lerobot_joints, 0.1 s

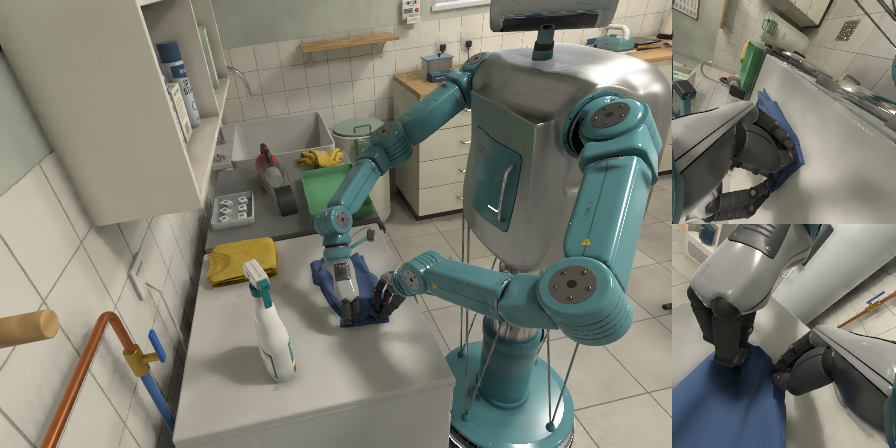R joints 70 -7 -89 40 100 -46 -50, 501 116 870, -1 0 -100, 9 100 0, 0, tips 15 40 123, 21 55 125, 4 55 125. L joints 60 49 -90 108 58 -30 -32, 427 118 867, 38 0 -93, -1 100 -1, 0, tips 15 -39 123, 21 -52 124, 4 -54 124. Torso joints 374. Base. Camera 578 795 1555, -8 -84 -53, -98 16 -10
{"right_j1.pos": 69.7, "right_j2.pos": -7.2, "right_j3.pos": -89.4, "right_j4.pos": 39.8, "right_j5.pos": 100.1, "right_j6.pos": -46.0, "right_j7.pos": -50.3, "right_grip.pos": 0, "right_thumb_x.pos": 15.3, "right_thumb_y.pos": 40.4, "right_thumb_z.pos": 123.4, "right_index_x.pos": 20.8, "right_index_y.pos": 54.8, "right_index_z.pos": 124.8, "right_middle_x.pos": 4.2, "right_middle_y.pos": 54.7, "right_middle_z.pos": 124.6, "left_j1.pos": 59.5, "left_j2.pos": 48.5, "left_j3.pos": -89.8, "left_j4.pos": 107.6, "left_j5.pos": 58.3, "left_j6.pos": -30.3, "left_j7.pos": -32.4, "left_grip.pos": 0, "left_thumb_x.pos": 14.7, "left_thumb_y.pos": -39.1, "left_thumb_z.pos": 123.4, "left_index_x.pos": 20.9, "left_index_y.pos": -52.4, "left_index_z.pos": 124.1, "left_middle_x.pos": 4.1, "left_middle_y.pos": -54.2, "left_middle_z.pos": 124.4, "t1.pos": 374.4, "forward.pos": 0.0, "left.pos": 0.0, "turn_left.pos": 0.0}

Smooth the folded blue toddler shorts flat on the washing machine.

{"right_j1.pos": 69.6, "right_j2.pos": -8.4, "right_j3.pos": -88.4, "right_j4.pos": 36.7, "right_j5.pos": 100.8, "right_j6.pos": -47.0, "right_j7.pos": -52.7, "right_grip.pos": 0, "right_thumb_x.pos": 15.3, "right_thumb_y.pos": 42.2, "right_thumb_z.pos": 122.7, "right_index_x.pos": 20.5, "right_index_y.pos": 54.0, "right_index_z.pos": 124.3, "right_middle_x.pos": 4.2, "right_middle_y.pos": 53.9, "right_middle_z.pos": 124.3, "left_j1.pos": 59.3, "left_j2.pos": 48.2, "left_j3.pos": -90.2, "left_j4.pos": 106.6, "left_j5.pos": 58.5, "left_j6.pos": -30.0, "left_j7.pos": -32.9, "left_grip.pos": 0, "left_thumb_x.pos": 15.7, "left_thumb_y.pos": -39.2, "left_thumb_z.pos": 124.4, "left_index_x.pos": 20.7, "left_index_y.pos": -54.3, "left_index_z.pos": 125.0, "left_middle_x.pos": 4.1, "left_middle_y.pos": -54.2, "left_middle_z.pos": 124.9, "t1.pos": 374.1, "forward.pos": 0.0, "left.pos": 0.0, "turn_left.pos": 0.0}
